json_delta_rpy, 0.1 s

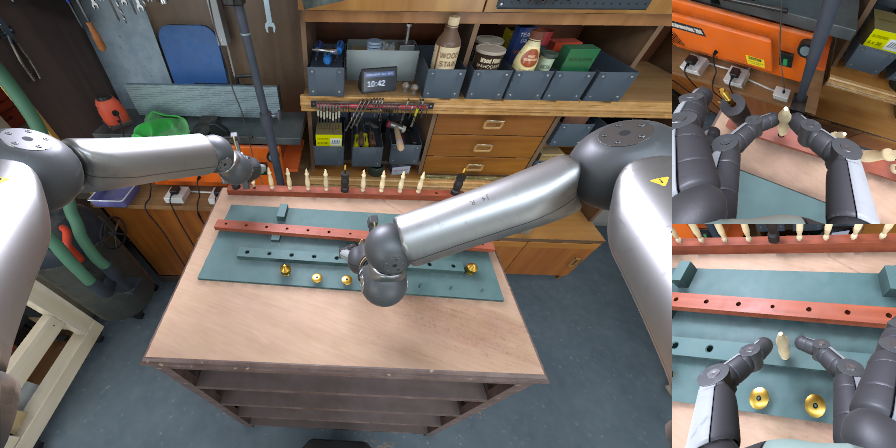R 569 -37 84, 78 10 -62, 13 -99 0, 23, tips 0 -21 145, 23 101 131, 0 19 146, -23 100 131. L 839 307 98, 76 19 -62, 25 -97 0, 7, tips 0 13 145, 23 -78 145, 0 -12 146, -23 -79 144. Base. Head 3 48. Camera 136 5 647, 67 3 -74, 5 -100 0

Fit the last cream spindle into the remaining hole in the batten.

{"right": {"grip": 0.15, "thumb": {"thumb_x": 0.0, "thumb_y": 3.1, "thumb_z": 0.1}, "middle": {"middle_x": 0.0, "middle_y": -3.1, "middle_z": 0.0}}, "left": {"grip": 0.00}}
